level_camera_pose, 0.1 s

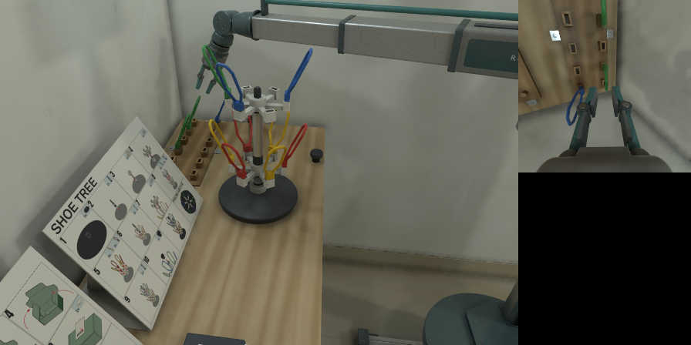R -184 552 1255, -40 92 5, -91 -40 13, 24. Base. Camera 749, 0 59 81, 100 1 0
R454638564460592505409460513024 B500500500

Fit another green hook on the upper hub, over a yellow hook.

R452642565460592506409460513024
